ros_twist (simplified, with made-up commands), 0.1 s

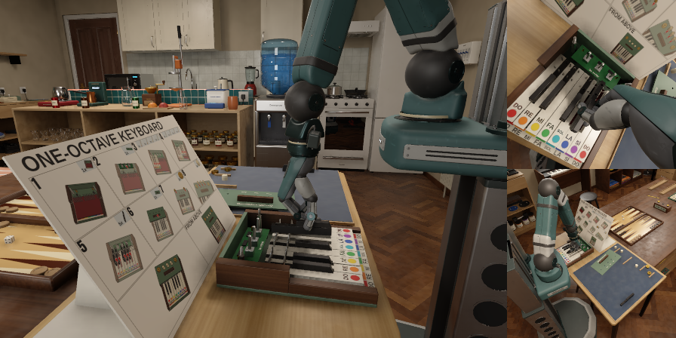R 259 260 70, -61 -5 -79, 79 4 -61, 0, tips 45 59 111, 20 45 119, 6 40 64. Base. Camera 163 828 341, 37 -89 -28, -93 -38 -1

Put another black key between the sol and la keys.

twist: {linear: {x: 0.005, y: 0.011, z: -0.033}, angular: {x: 0.00, y: 0.00, z: 0.00}}
gripper: {position: 0.000}
thumb: {thumb_x: 0.000, thumb_y: 0.000, thumb_z: 0.000}
index: {index_x: 0.000, index_y: 0.000, index_z: 0.000}
middle: {middle_x: 0.000, middle_y: 0.000, middle_z: 0.000}
cmd_vel: {linear: {x: 0.000, y: 0.000}, angular: {z: 0.00}}
